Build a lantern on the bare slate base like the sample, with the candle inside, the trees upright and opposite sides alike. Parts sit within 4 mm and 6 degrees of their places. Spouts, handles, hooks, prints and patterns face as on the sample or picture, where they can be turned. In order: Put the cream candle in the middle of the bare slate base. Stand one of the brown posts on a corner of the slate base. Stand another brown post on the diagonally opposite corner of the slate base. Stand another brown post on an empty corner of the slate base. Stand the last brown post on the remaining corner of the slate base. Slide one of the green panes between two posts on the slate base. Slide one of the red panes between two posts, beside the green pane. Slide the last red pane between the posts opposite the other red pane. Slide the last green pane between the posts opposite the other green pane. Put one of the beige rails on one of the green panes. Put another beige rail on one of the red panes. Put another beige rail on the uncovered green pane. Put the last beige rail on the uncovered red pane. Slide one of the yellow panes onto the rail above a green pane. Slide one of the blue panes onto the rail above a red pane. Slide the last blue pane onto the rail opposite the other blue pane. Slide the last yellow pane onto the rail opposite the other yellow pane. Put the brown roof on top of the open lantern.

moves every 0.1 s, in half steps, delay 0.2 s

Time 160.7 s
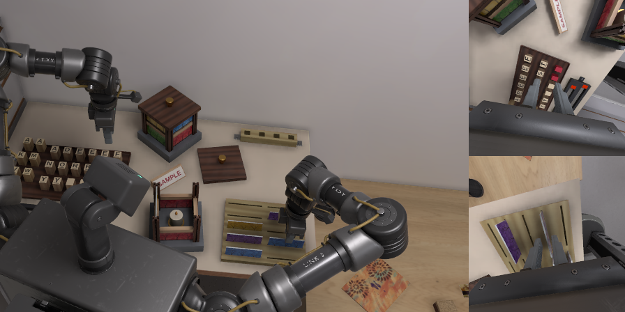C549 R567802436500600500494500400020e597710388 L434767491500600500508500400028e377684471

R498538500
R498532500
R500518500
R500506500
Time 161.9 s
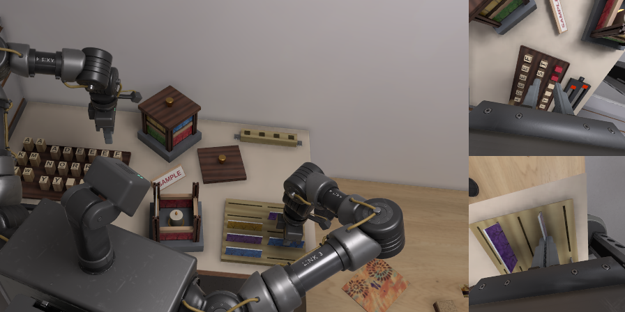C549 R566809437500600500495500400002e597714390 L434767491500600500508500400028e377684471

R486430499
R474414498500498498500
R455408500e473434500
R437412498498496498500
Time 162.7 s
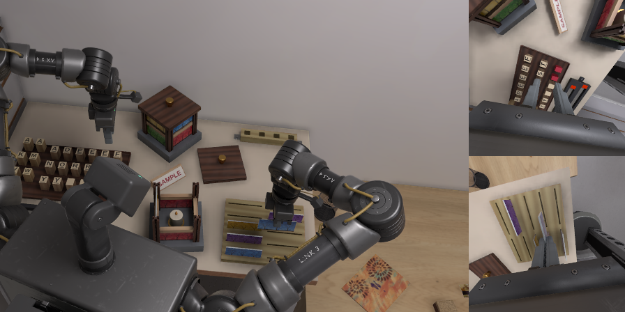C549 R551782436502600500497501400002e586692392 L434767491500600500508500400028e377684471

R394462496500494498500e433458542
R392462498500494500500e428458539
R392462498498494500500
R392462498
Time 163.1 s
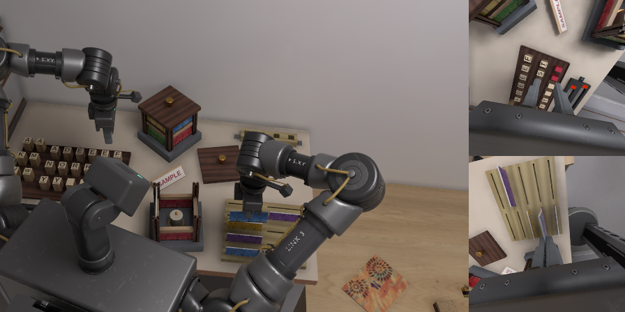C549 R529773436503600501501501400002e571682400 L434768491500600500508500400028e377684471

R392462498500496498500
R394462498500494498500
R398468497500494498500
R404480497500496500500e417478522
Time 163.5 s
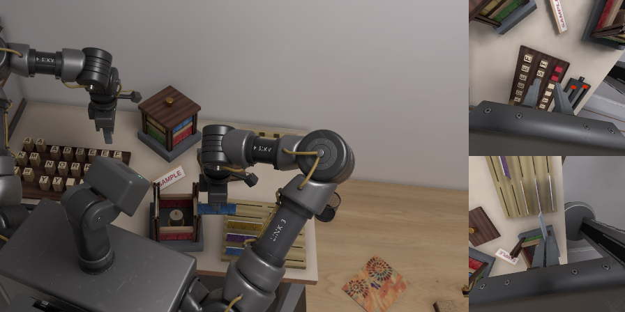C549 R507765435505600500504500400002e554674407 L434768491500600500508500400028e377684471

R422506499500496500500
R445530500
R473544500500498500500
R490542500
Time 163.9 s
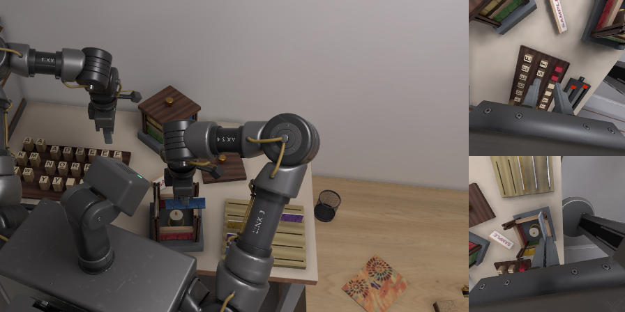C549 R489764434506600501508500400002e539673413 L434767491500600500508500400028e377684471

R498526500
hold
hold
hold
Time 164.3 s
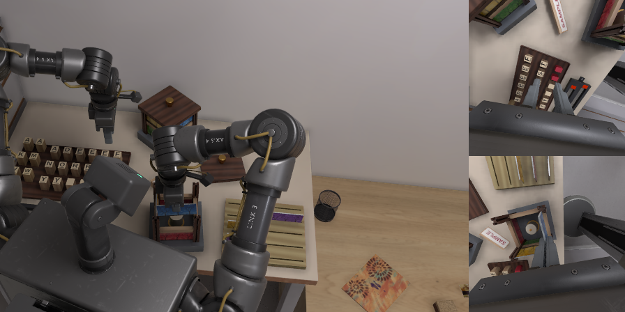C549 R486771434506600501508500400002e537676417 L434768491500600500508500400028e377684471

hold
hold
hold
R502498500
hold
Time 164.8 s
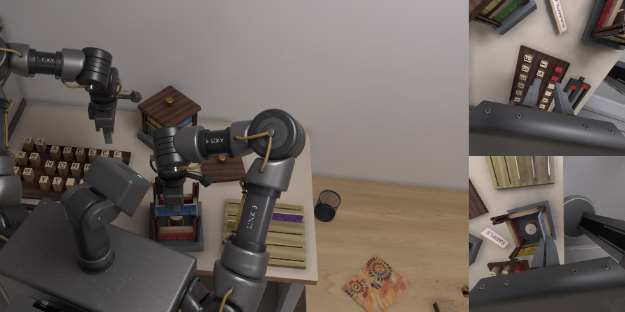C549 R486771434506600501508500400002e537676417 L434768491500600500508500400028e377684471

hold
hold
R500508498
R498514498500500502500
R498514500
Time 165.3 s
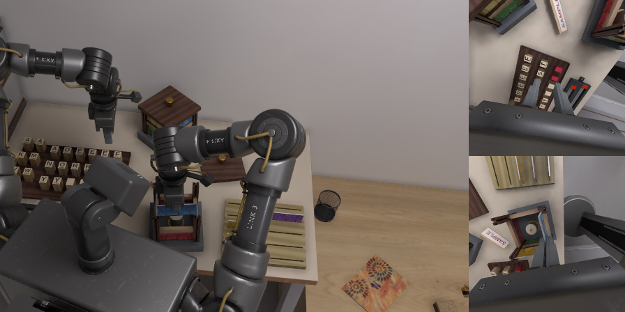C549 R486771434506600501508500400002e538676417 L434767491500600500508500400028e377684471

R498512500
R500516500499500504500
R502520498499500506500
R504526501500500508500
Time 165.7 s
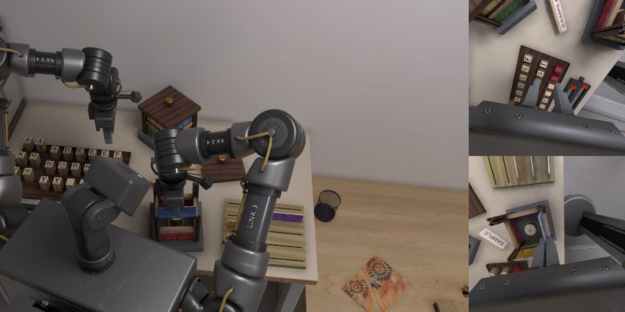C549 R486774434504600500508500400002e538679419 L434767491500600500508500400028e377684471

R504534501500500508500
R502540500
R500540500500500502500e500524516
R500536500e494518515
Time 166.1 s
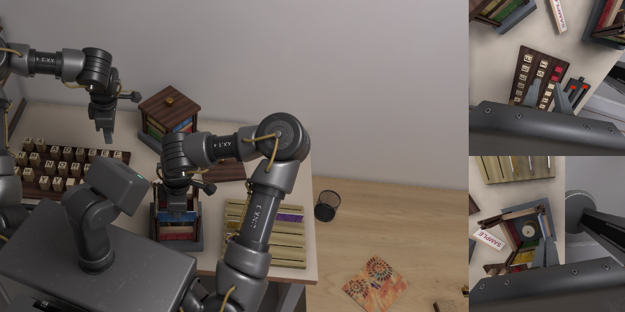C549 R487781435499600500508500400002e542685422 L434767491500600500508500400028e377684471

R500528500
R500514500
hold
hold
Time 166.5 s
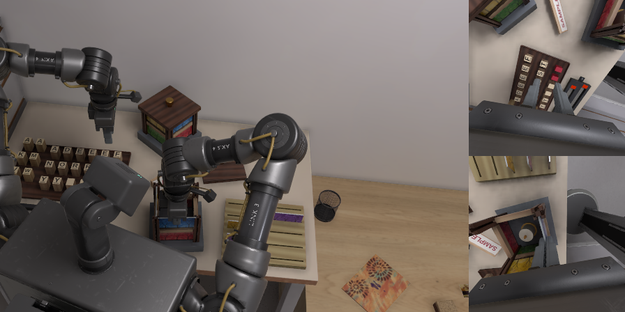C549 R486786435499600500508500400002e541688424 L434767491500600500508500400028e377684471

R500502500500500500518
hold
hold
hold
R502488498
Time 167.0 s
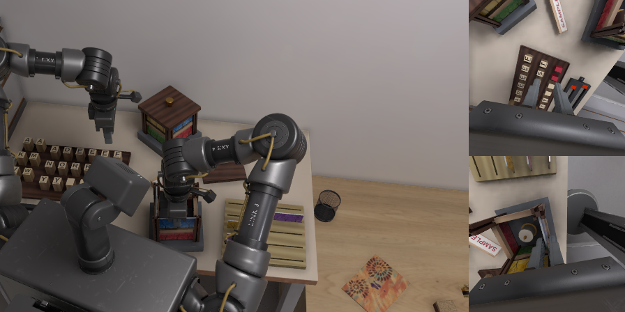C549 R487787435500600500508500400020e541688424 L434768491500600500508500400028e377684471

R504468499
R519452496
R543446491500504500500
R571458487500506500500
